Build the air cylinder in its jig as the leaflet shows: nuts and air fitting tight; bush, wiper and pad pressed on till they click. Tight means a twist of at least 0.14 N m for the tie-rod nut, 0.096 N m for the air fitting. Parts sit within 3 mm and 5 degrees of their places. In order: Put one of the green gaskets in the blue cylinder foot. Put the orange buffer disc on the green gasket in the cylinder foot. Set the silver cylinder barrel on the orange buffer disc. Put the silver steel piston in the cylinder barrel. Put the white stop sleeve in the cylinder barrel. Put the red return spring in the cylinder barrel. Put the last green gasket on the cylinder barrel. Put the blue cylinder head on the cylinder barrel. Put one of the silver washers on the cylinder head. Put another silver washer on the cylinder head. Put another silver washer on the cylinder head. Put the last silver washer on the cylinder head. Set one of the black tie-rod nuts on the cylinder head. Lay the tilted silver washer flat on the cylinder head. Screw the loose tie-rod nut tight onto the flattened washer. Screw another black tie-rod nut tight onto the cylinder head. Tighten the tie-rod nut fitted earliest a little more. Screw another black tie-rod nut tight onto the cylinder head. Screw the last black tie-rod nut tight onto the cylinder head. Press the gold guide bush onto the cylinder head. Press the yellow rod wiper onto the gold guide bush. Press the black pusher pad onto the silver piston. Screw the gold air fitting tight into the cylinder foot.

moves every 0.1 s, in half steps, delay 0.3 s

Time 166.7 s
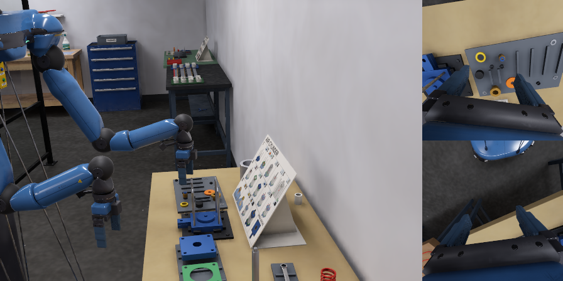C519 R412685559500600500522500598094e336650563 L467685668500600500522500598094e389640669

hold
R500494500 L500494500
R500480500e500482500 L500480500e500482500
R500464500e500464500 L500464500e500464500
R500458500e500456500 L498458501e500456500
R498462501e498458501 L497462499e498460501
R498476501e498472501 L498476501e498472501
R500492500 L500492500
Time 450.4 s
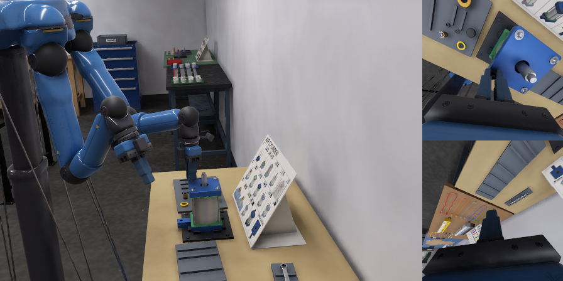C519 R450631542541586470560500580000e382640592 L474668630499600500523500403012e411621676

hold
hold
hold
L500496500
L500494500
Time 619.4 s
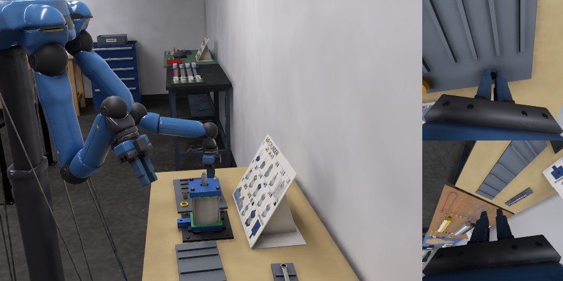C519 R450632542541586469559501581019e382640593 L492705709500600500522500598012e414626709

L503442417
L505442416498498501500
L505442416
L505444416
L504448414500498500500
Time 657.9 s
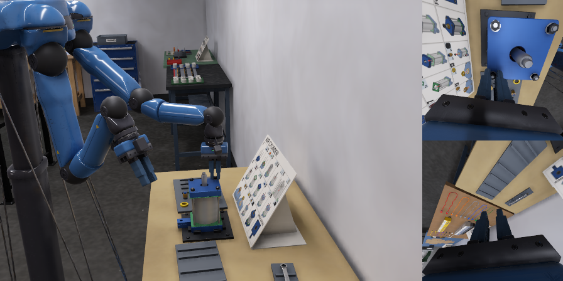C519 R450632542541586469559501581019e382640593 L496669632500600500401500516012e428603672

L500500500500606500500
L500500500500606500500
L500500500501606502500
L500500500501606502500
L498500501500606500500
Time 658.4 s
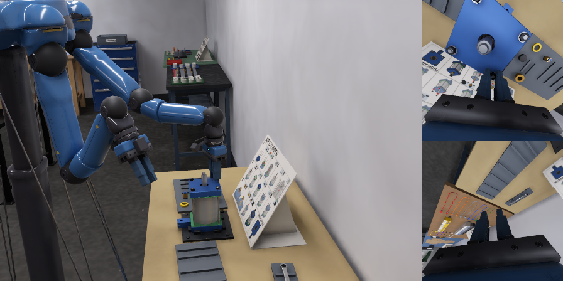C519 R450632542541586469559501581019e382640593 L496669632500600500470500596012e428603672

L498500501500604500500
L498500501500604500500
L500500500500606500500
L500500500500606500500
L500500500500606500500
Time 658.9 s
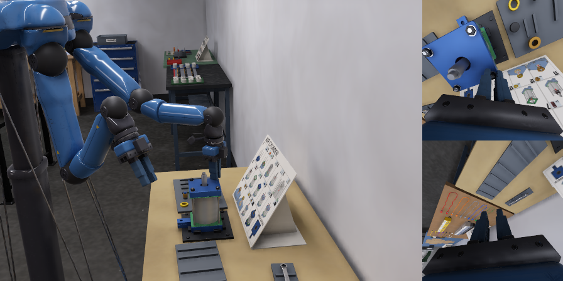C519 R450632542541586469559501581019e382640593 L496669632500600500557500582012e428603672

L500500500500606500500
L501500502500604500500
L501500502500604500500
L501500502500606500500
L501500502500606500500
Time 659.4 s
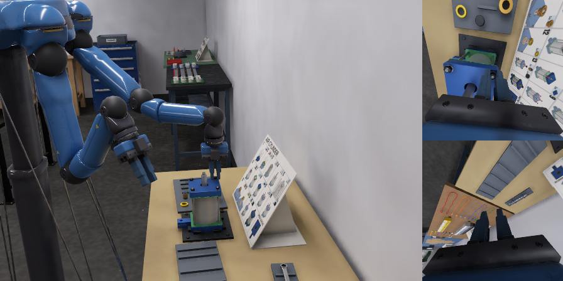C519 R450632542541586469559501581019e382640593 L496669632500600500600500496012e428603672

L501500502500606500500
L500500500500606500500
L500500500500604500500
L500500500499598498515
L501500502499562498507
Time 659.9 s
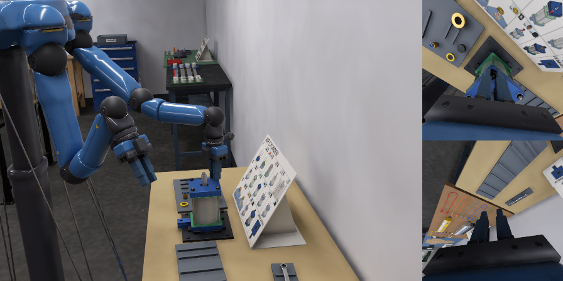C519 R450632542541586469559501581019e382640593 L496669632499600500541500409012e428602672

hold
L500500500500502500500
hold
hold
L500500500500492500500
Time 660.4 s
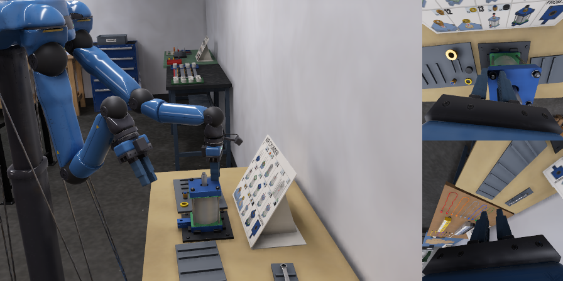C519 R450632542541586469559501581019e382640593 L496669632500600500485500401027e428603672

L500500500500456500500
L498498501500416500500
L498498501500398500500
L500500500500394500500
L500500500500394500500
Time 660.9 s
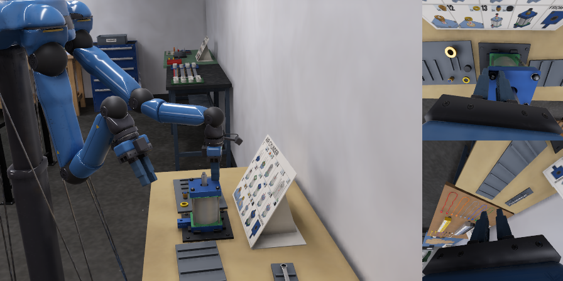C519 R450632542541586469559501581019e382640593 L496669632500600500508500400019e428603672

L500500500500394500500
L500500500500394500500
L500498500500396500500
L498498501500396500500
L498500501500394500500
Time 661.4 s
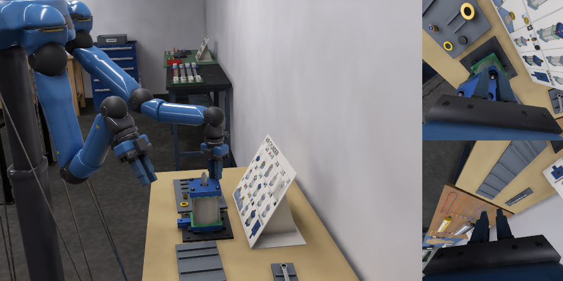C519 R450632542541586469559501581019e382640593 L496669632500600500584500445019e428603672

L500500500500394500500
L500498500500394500500
L500500500500394500500
L500500500500396500500
L500498500500396500500
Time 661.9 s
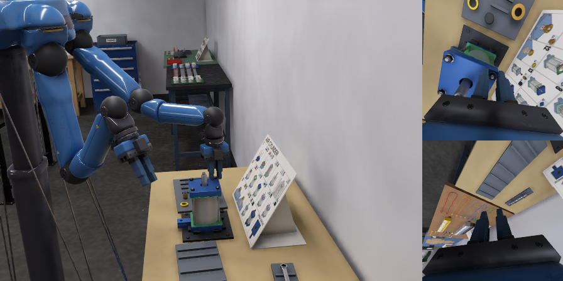C519 R450632542541586469559501581019e382640593 L496669632500600500587500550019e428603672

L497500499500394500500
L498500501500394500500
L500500500500396500500
L500498500500394500500
L500500500500394500500
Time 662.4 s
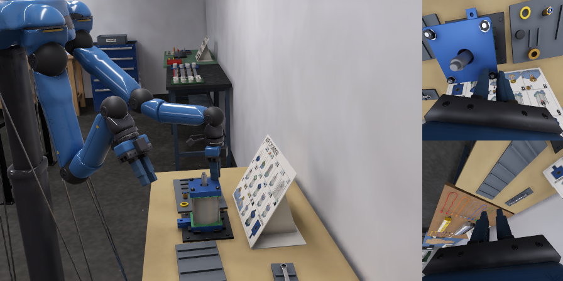C519 R450632542541586469559501581019e382640593 L496669632500600500504500600019e428603672

L500500500500396500500
L500498500500394500500
L500498500500394500500
L500500500499396498500
L498500501499396498500
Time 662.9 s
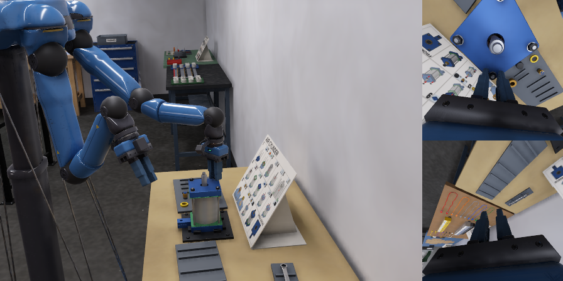C519 R450632542541586469559501581019e382640593 L496669632500600500424499565019e428602672

L498500501500402500500
L500500500500438500500
hold
hold
hold
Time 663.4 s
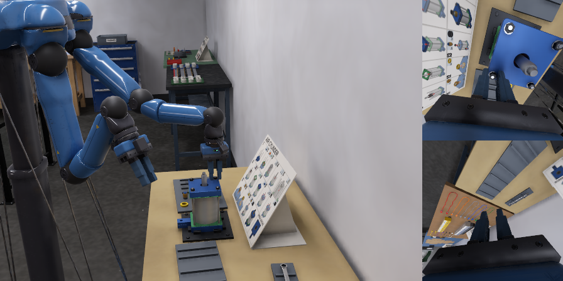C519 R450632542541586469559501581019e382640593 L496669632500600500404500472019e428603672

L498498501500500500481
hold
hold
hold
hold
hold
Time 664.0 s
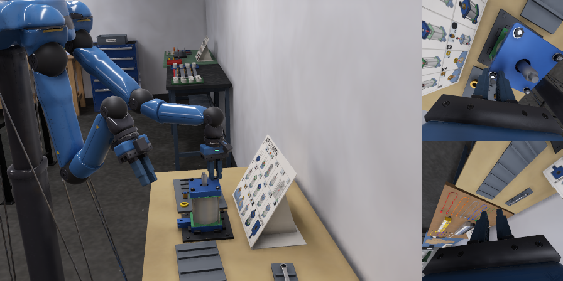C519 R450632542541586469559501581019e382640593 L496669632500600500407500463018e427603672

L500500500500520500500
L500500500500556500500
L500500500500580500500
L500500500500586500500
L500500500500588500500
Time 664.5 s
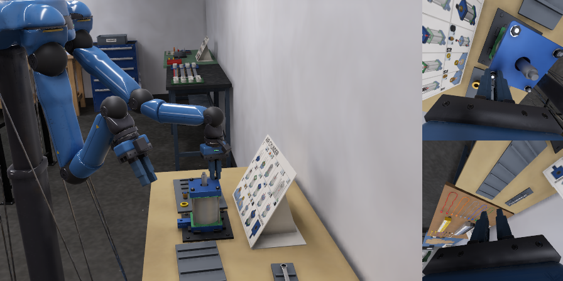C519 R450632542541586469559501581019e382640593 L496669632500600500403500475012e428603672

L500500500500588500500
L499500498500588500500
L499500498500588500500
L499500498500588500500
L500500500500588500500
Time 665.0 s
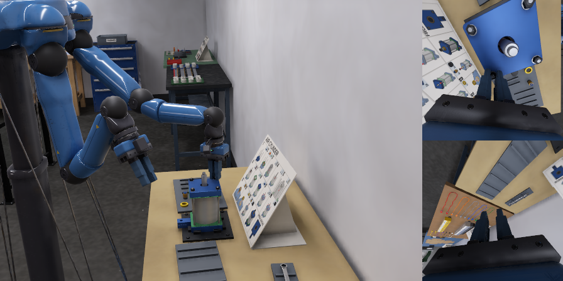C519 R450632542541586469559501581019e382640593 L496669632500600500421500561012e428603672

L498500501500568500500
L498500501500532500500
hold
hold
L498500501500540500500
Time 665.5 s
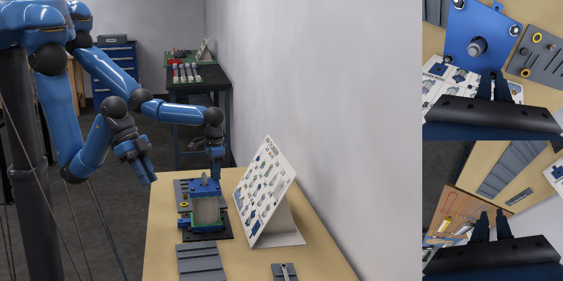C519 R450632542541586469559501581019e382640593 L496669632500600500474500597012e428603672

L498500501500582500500
L498500501501594502500
L498500501501588502500
L498500501500556500500
hold
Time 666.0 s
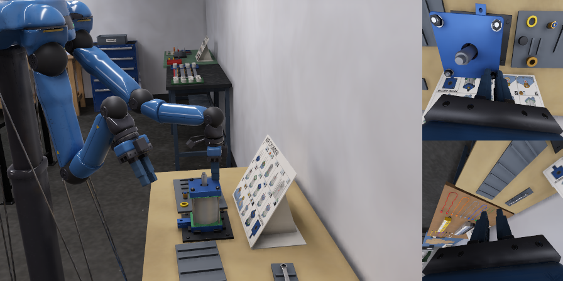C519 R450632542541586469559501581019e382640593 L496669632500600500522500598012e428603672

L498500501500504500500
hold
L498500501500506500500
L498500501500528500500
L498500501500552500500
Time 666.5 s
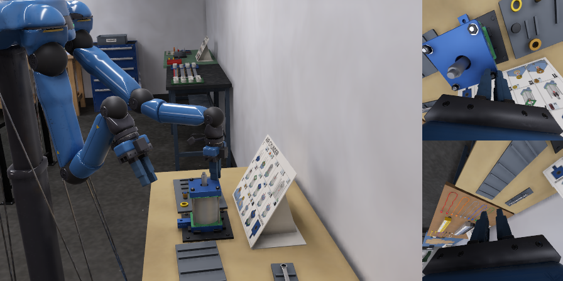C519 R450632542541586469559501581019e382640593 L496669632500600500545500589012e428603672

L498500501500564500500
L498500501500562500500
L498500501500538500500
L500500500500516500500
hold
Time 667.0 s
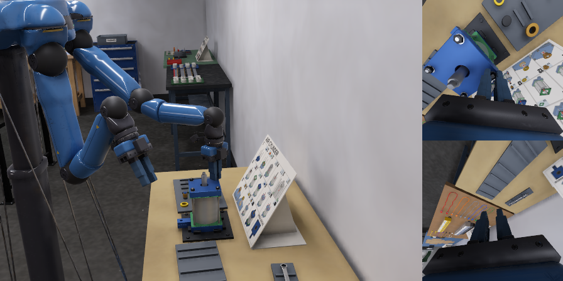C519 R450632542541586469559501581019e382640593 L496669632500600500574500567012e428603672

hold
L500500500500504500514
L500500500500504500506
hold
L500500500500502500500
L500496500
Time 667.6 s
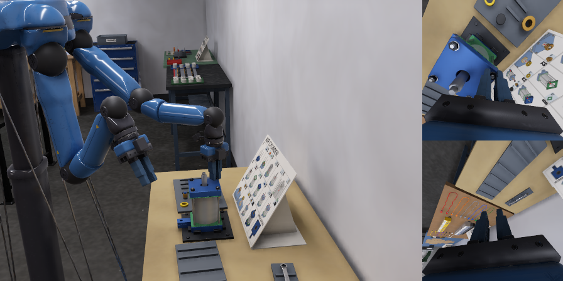C519 R450632542541586469559501581019e382640593 L496669632500600500581500558013e428603672

L500478500
L498460501
L498452501
L500456500
L500472500
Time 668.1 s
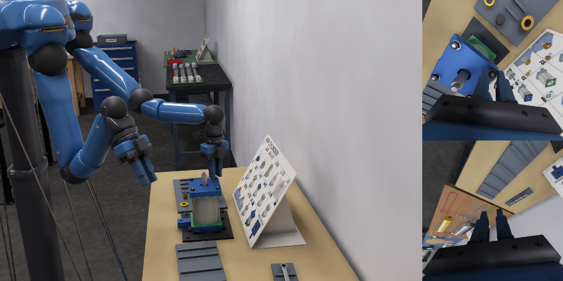C519 R450632542541586469559501581019e382640593 L496666632500600500582500558019e428603672

hold
hold
hold
L501498516499494498505
L500500533497488495514
L499518558496482491500
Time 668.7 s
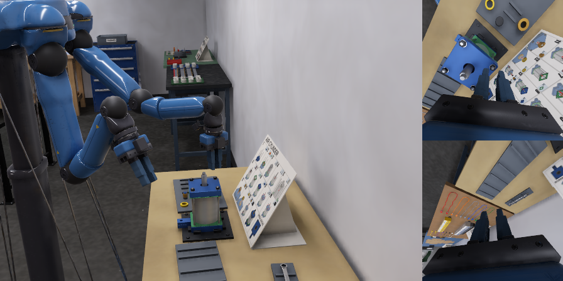C519 R450632542541586469559501581019e382640593 L496659632500600500582500558019e427603672

L500538577495476489522
L500552584492472488500
L501558585490470488517
L500566581490470488500
L501572575490470488504
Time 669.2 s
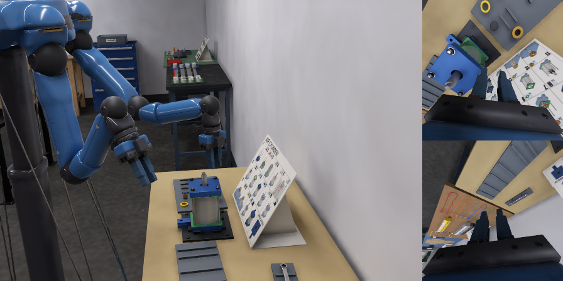C519 R450632542541586469559501581019e382640593 L496664645507600497571497570039e419617684

L500576567491472489500
L501576557491476489500
L501566538493482493500
L500548519495490496500
L499526506
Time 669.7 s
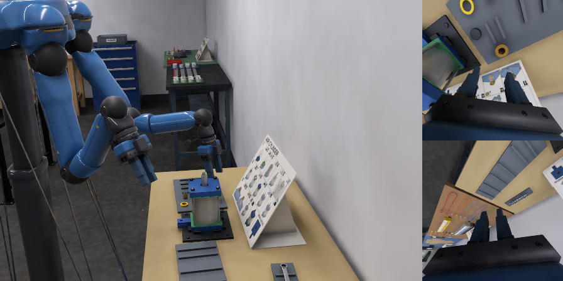C519 R450632542541586469559501581019e382640593 L496683666520598491549498587052e408629696

L498508501
hold
hold
L502516499500498500500
L504534500
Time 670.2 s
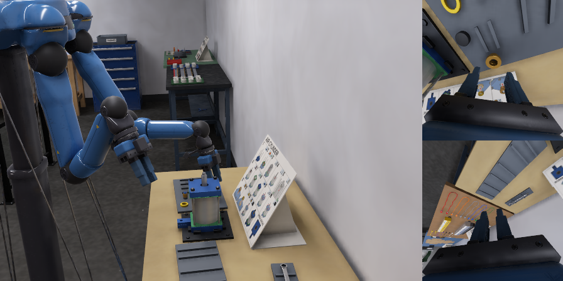C519 R450632542541586469559501581019e382640593 L496692670523597489543500590052e406630698

L506544498
L506546498499500498500
L503536498
L502520499
L500508500
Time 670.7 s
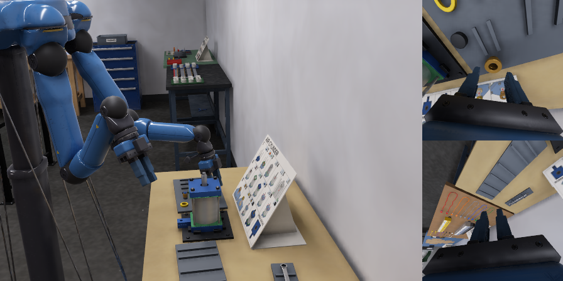C519 R450632542541586469559501581019e382640593 L497700670523597489542500591052e409628697

hold
L498500501
L498500501500500500470
hold
hold
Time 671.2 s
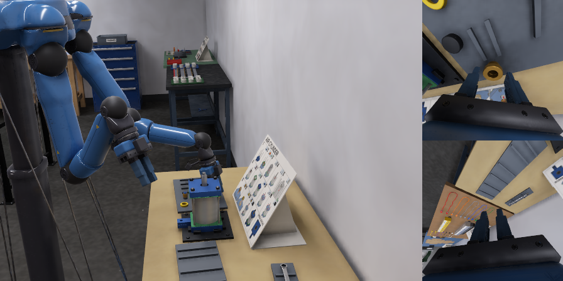C519 R450632542541586469559501581019e382640593 L498704670524596489542500591052e409628697

hold
hold
hold
hold
hold
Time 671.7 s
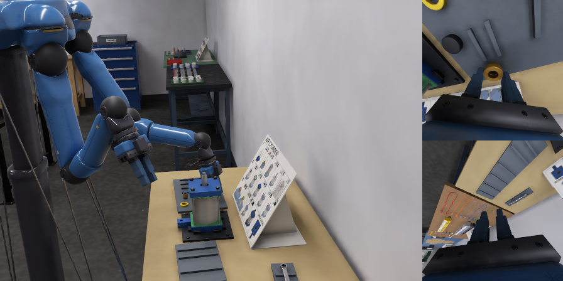C519 R450632542541586469559501581019e382640593 L498704670524596489542500591039e409628697

L499478498
L498456497
L500434488
L496418479
L493408464
L490408452
L489410443
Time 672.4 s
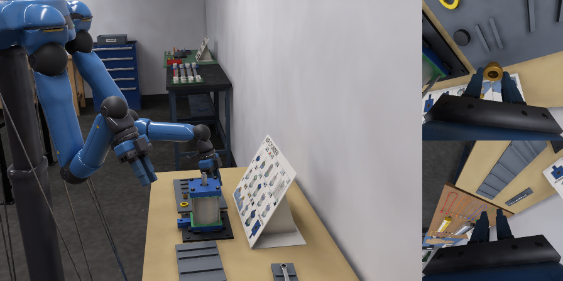C519 R450632542541586469559501581019e382640593 L498694668524596489542500591039e407629697

L487412437
L486416430
L485422426
L486426423
L484430420
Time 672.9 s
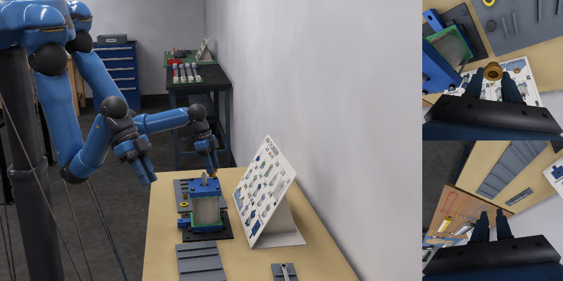C519 R450632542541586469559501580019e382640593 L494669653524596489542500591039e408628692

L483436415
L483444415
L484462424
L486484438
L491504461
